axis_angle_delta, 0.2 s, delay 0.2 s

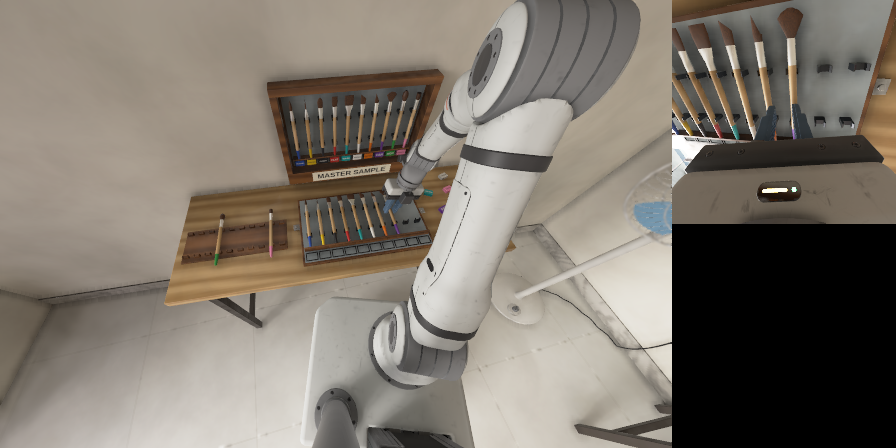R 473 5 50, -5 19 -98, 24 -95 -19, 22. Base. Camera -6 155 655, 55 4 -83, 8 -100 0

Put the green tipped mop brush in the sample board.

position: -2.2 8.2 1.9; rotation: -0.99 -0.09 0.05 1.8
base: 0.0 0.0 0.0
